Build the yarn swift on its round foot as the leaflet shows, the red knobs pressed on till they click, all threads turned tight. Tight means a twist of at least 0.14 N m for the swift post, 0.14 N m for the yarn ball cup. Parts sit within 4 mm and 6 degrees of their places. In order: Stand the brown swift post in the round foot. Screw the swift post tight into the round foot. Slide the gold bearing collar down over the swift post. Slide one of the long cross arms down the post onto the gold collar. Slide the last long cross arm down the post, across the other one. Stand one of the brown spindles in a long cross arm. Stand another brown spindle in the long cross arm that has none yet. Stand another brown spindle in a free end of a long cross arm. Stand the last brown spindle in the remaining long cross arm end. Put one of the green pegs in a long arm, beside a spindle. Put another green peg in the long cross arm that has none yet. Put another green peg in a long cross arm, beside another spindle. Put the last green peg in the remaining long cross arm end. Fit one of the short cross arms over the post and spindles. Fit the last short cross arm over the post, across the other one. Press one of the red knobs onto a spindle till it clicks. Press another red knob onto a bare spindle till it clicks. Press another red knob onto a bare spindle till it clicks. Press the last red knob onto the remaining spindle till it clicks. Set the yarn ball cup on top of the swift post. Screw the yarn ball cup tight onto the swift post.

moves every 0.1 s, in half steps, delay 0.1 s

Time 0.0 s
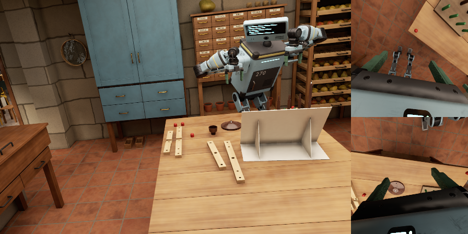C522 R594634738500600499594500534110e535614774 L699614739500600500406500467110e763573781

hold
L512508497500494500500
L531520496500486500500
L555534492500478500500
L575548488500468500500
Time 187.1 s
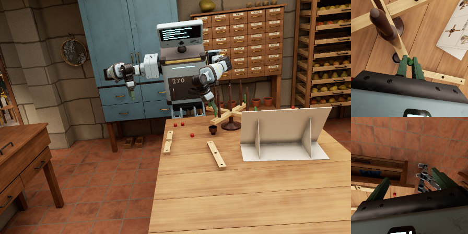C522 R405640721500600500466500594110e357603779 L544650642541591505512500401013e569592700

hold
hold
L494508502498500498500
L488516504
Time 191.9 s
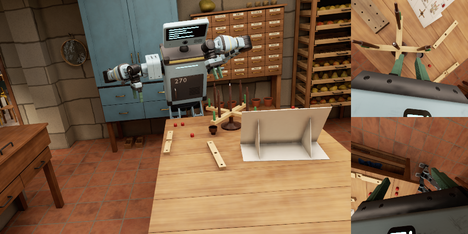C522 R420640705500600500450500587110e362602756 L559609674525591466420499440030e611566731

hold
hold
hold
hold
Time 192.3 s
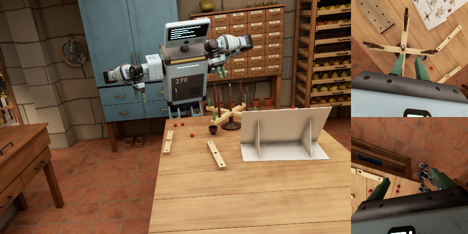C522 R423640702500600500447500585110e364602749 L563609677526591467422499437030e614566736

hold
R508512481495488505474
R514526462488476510460
R519534445483466515460
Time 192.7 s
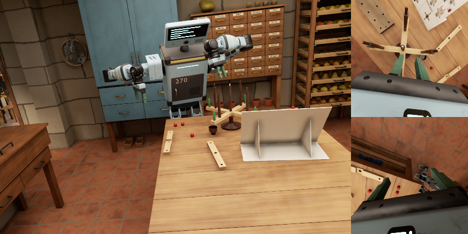C522 R424642699498600497442501582100e365599748 L563609677526591467422499437030e614566736

R526540434480460516467
R535546428478456516500
R546550426476456516500
R554552425475458513500e564458417
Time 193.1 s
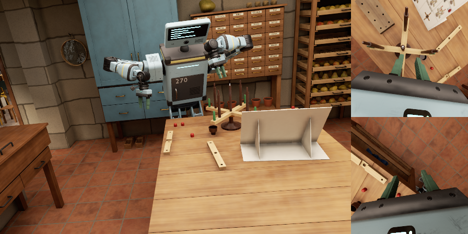C522 R431651685489598481420503561060e372577737 L563609677526591467422499437030e614566736

R558554426476458509500e568480418
R562556425476462509500e570496416
R566556426476466509500
R570554426476468507500
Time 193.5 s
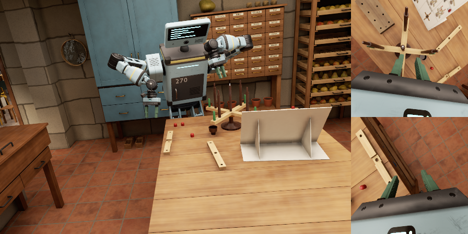C522 R444663670490592462406504535060e388570719 L563609677526591467422499437030e614566736

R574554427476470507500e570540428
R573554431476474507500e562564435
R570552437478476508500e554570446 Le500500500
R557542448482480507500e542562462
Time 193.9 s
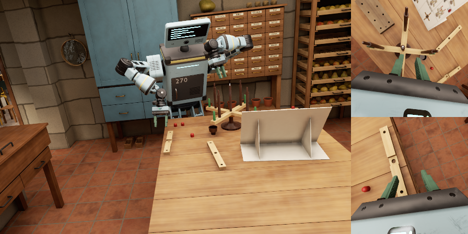C522 R460675655494584446401502514060e404578703 L563609676526591467422499437030e614566736

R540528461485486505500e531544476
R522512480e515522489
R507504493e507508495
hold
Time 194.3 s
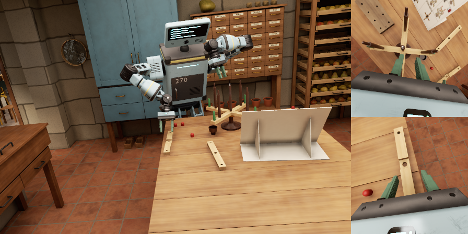C522 R467681648496579439400500506060e411588697 L563609676526591467422499437030e614566736

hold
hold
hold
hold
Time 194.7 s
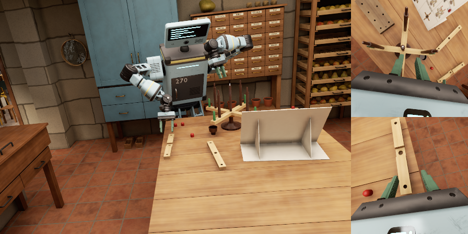C522 R467681648496579439400500506060e411588696 L563609677526591467422499437030e614566736

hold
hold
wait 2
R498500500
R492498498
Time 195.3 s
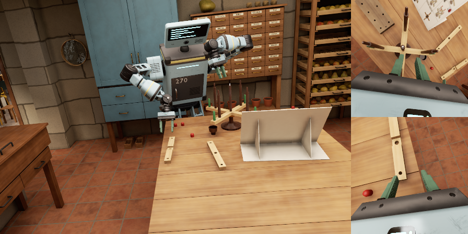C522 R467681648496579439400500506060e411588696 L563609676526591467422499437030e614566736

R483494494500502498500
R473490492500506498500
R465486491501508496500
R459484490501508496500e474484517
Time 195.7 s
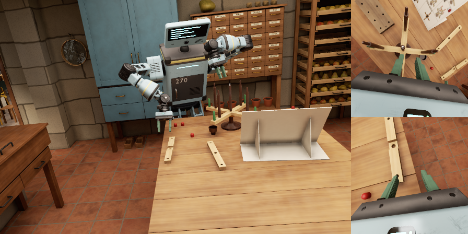C522 R463679647495579439400501509060e408587698 L563609676526591467422499437030e614566736

R449480488499510494500e469480522
R443478489500510492500e460482529
R437478489500512490500e452486533
R434476493500514488500e449486541 Le500500500
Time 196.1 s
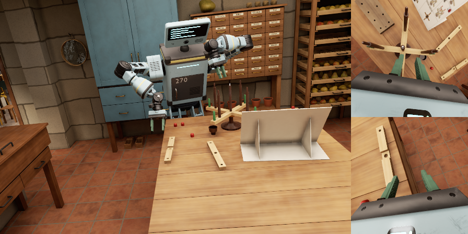C522 R451675644495579439402506516060e401583703 L563609676526591467422499437030e614566736

R432472494501516484500e448484547
R431476500500516482500e445490552
R434476503498516479500e441496558
R438476504499516475500e441504561
